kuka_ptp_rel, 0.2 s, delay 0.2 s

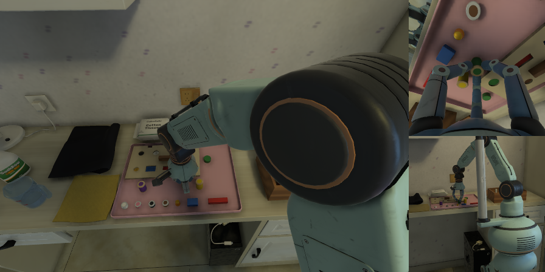R joints -33 22 105 -11 42 30, 399 256 42, 6 0 -100, 98 17 6, 21, tips 0 -18 146, 16 9 146, -16 9 146. Torso joints 208. Base. Head -3 46. Camera 57 206 617, 70 -3 -72, -5 -100 0

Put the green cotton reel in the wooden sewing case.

PTP_REL {A1 0.75, A2 -3.45, A3 -0.71, A4 0.95, A5 3.99, A6 -1.92}
GRIP(6.1)
